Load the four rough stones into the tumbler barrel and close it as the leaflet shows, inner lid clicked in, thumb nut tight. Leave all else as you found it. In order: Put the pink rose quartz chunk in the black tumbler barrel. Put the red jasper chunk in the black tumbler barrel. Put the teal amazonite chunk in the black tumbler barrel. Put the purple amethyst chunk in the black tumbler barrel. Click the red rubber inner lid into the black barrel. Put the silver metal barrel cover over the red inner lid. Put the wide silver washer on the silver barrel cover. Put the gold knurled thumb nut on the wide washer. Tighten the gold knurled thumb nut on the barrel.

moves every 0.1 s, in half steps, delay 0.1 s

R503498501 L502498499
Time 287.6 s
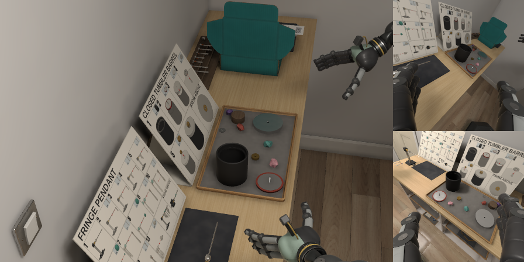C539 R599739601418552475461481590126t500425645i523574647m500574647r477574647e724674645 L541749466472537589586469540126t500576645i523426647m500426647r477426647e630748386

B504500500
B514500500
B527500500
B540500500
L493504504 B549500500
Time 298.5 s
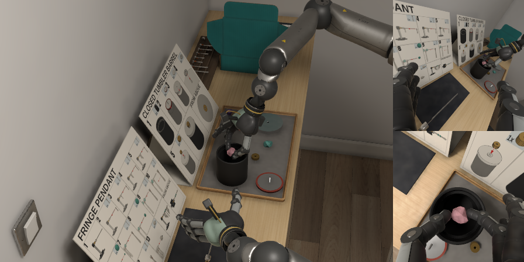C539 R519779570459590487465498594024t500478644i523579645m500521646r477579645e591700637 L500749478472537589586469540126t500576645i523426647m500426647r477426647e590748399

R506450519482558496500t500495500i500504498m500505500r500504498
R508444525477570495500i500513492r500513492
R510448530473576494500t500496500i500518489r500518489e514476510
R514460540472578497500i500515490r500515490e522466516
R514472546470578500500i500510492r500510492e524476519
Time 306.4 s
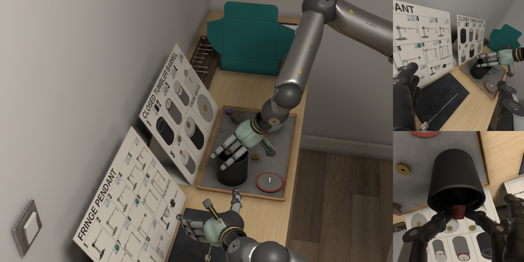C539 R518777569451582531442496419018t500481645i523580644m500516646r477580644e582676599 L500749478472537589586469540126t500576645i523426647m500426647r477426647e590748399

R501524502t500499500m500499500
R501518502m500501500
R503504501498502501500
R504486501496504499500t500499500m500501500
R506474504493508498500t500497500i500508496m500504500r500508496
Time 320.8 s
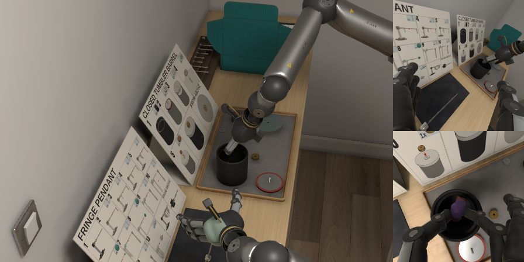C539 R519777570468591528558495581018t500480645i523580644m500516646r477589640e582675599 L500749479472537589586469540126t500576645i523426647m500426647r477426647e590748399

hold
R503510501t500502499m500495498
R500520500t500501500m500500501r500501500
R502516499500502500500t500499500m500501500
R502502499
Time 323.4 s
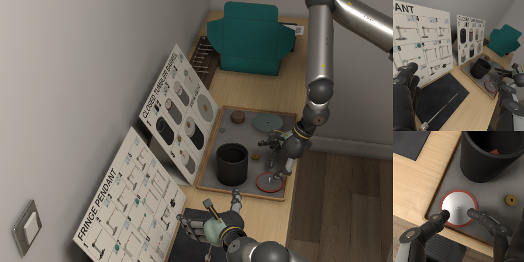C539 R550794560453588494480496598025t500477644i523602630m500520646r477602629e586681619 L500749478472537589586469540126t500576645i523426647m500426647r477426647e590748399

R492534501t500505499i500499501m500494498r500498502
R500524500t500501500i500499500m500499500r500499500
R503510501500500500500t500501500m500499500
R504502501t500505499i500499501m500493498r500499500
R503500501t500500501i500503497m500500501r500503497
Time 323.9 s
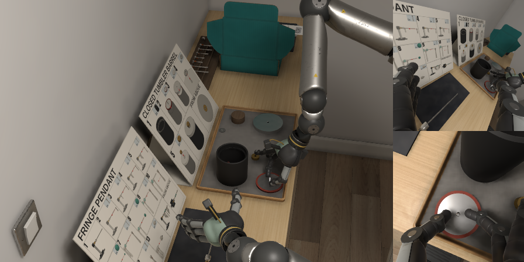C539 R549801560453588494480496598021t500479644i523600632m500518646r477600632e584686619 L500749478472537589586469540126t500576645i523426647m500426647r477426647e590748399

Rt500504499i500502498m500494499r500503498
Rt500498501i500504496m500504502
Rr500504496
Rt500497501i500504496
Rt500497501
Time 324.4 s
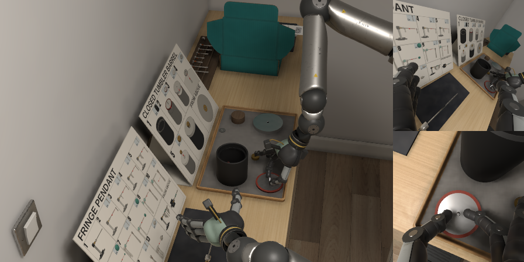C539 R549801560453588494480496598019t500481644i523599633m500518647r477601631e584686619 L500749478472537589586469540126t500576645i523426647m500426647r477426647e590748399

hold
Rt500497501
hold
Ri500504496
Rt500502501m500496500
Rt500504501i500505496m500495500
Rt500504500m500494500
R501502502t500505500m500494500
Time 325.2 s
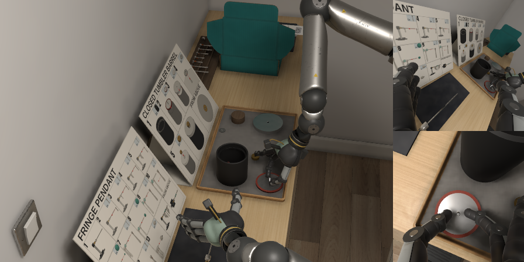C539 R549801560453588494480497598016t500482645i523599632m500515647r477602629e584686619 L500749478472537589586469540126t500576645i523426647m500426647r477426647e590748399

Rt500506500m500494500
Rm500494500
Rt500506500m500494500
Rt500506499m500499499
Rt500506500
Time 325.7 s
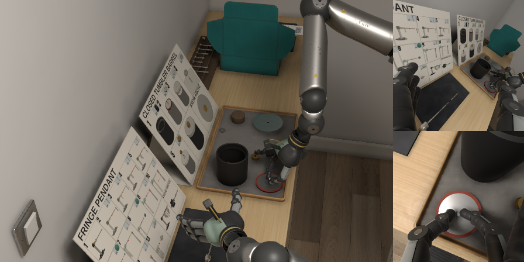C539 R549801560453588494480497598004t500488645i523602630m500509648r477602629e584686619 L500749478472537589586469540126t500576645i523426647m500426647r477426647e590748399

Rt500502500m500497499
Rt500505497i500499500m500487495r500498502
Rt500511494i500497503m500478490r500496504
Rt500515492i500494505m500473486r500494505
Ri500494505r500494505
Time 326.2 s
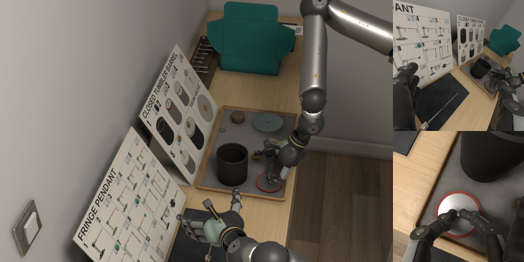C539 R549801560453588494480496598000t500490645i523598633m500508647r477600631e584686619 L500749478472537589586469540126t500576645i523426647m500426647r477426647e590748399

R503494501i500493505m500476487r500494505
R501482502i500494504r500493505
R497458503t500512494i500496503m500479489
R498432505t500508497i500494504m500486494r500494504
R496410506t500507497i500495503m500488494r500493504e537432511
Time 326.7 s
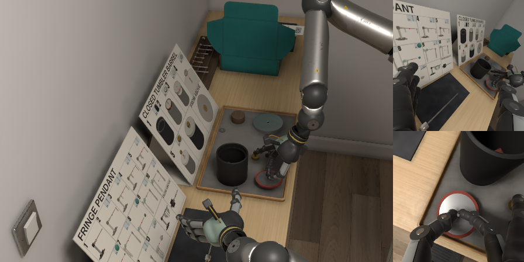C539 R548793560453588494480496598000t500490644i523590640m500507647r477590639e587680620 L500749478472537589586469540126t500576645i523426647m500426647r477426647e590748399

R489396506t500509496i500498501m500485493e546426510
R476402510t500510495i500499500m500482491r500495503e546440516
R451416519t500512495i500498501m500480490r500495502
R427438527t500513493i500497502m500478488r500496502
R412468532t500515493i500496502m500476487
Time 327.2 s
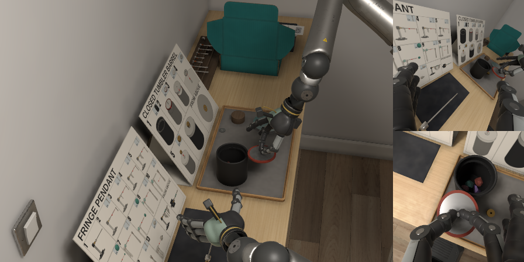C539 R540771563453588494480496598000t500490645i523585642m500507647r477582643e596667624 L500749478472537589586469540126t500576645i523426647m500426647r477426647e590748399

R412496534i500498501r500497501
R425518528
R451528519i500498500
R482528508
R499520503i500498501
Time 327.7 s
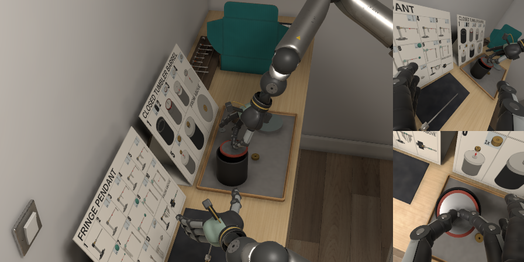C539 R520773570454588494480496598000t500491644i523581644m500507647r477578645e594672626 L500749478472537589586469540126t500576645i523426647m500426647r477426647e590748399

Rt500514493i500497501
hold
hold
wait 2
R504498501e498496494
hold
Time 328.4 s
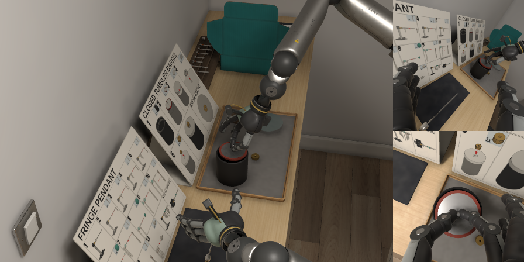C539 R520775570453588494480496598000t500490644i523577645m500507647r477578645e593674625 L500749478472537589586469540126t500576645i523426647m500426647r477426647e590748399

hold
hold
R500496500
R497496499
R497502499
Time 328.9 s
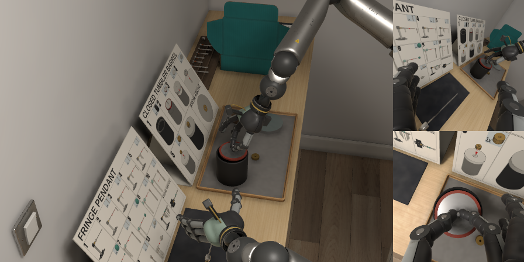C539 R520775570453588494480496598000t500490644i523577645m500507647r477578645e593673625 L500749478472537589586469540126t500576645i523426647m500426647r477426647e590747399

R500512500
R503518501
R503520501
R503520501
R503516501
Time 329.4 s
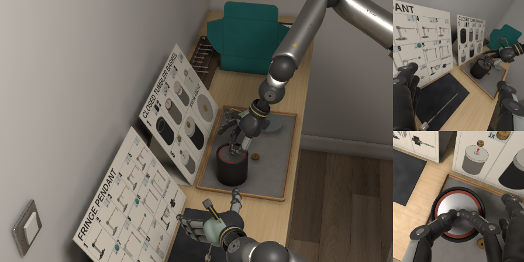C539 R520779569453588494480496598000t500491644i523577645m500508647r477578645e591676625 L500749478472537589586469540126t500576645i523426647m500426647r477426647e590747399

R505516502
hold
R503508503
R503500503
R503494503
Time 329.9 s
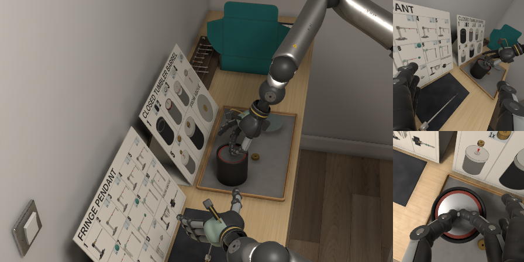C539 R520779569453588494480496598000t500491644i523577645m500508647r477578645e591676625 L500749478472537589586469540126t500576645i523426647m500426647r477426647e590747399

R504488501
R504488501
hold
hold
hold
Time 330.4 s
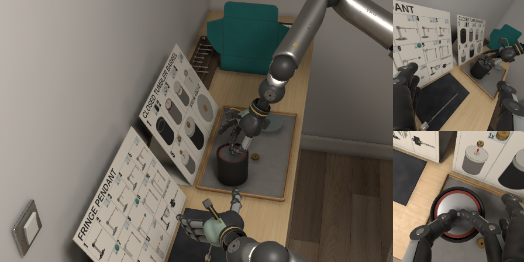C539 R520778569453588494480496598000t500490644i523577645m500507647r477578645e591675625 L500749478472537589586469540126t500576645i523426647m500426647r477426647e590748399

hold
hold
hold
hold
hold
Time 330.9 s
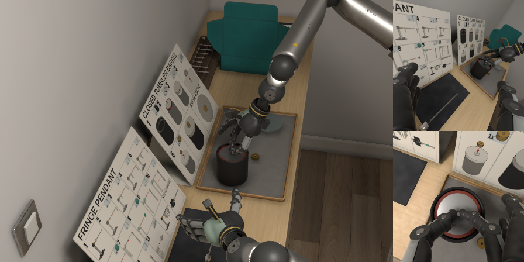C539 R520778569453588494480496598000t500490644i523577645m500507647r477578645e591675625 L500749478472537589586469540126t500576645i523426647m500426647r477426647e590748399

R503500501t500511495m500480489
R503504503t500504498m500492496
Rt500499500m500501500
R504500505500502500500
R504490507499502498500m500501500
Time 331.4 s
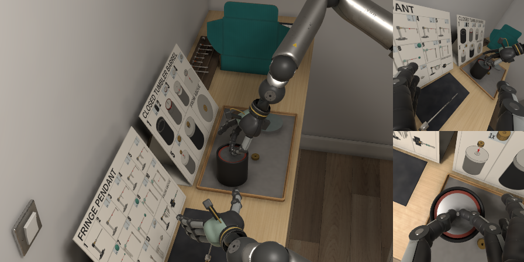C539 R520778569453588494481496598003t500488645i523577645m500509647r477578645e591676625 L500749478472537589586469540126t500576645i523426647m500426647r477426647e590747399

R509478514497504497500t500500499m500501500
R519466536494514494500t500498500i500502499m500503500r500502499
R533462561492526488500t500494500i500508496m500507500r500508496
R544474580490534484500t500489500i500516491m500510500r500516491e545484544
R550490591489540480500t500488500i500515492m500511499r500516490e546494548
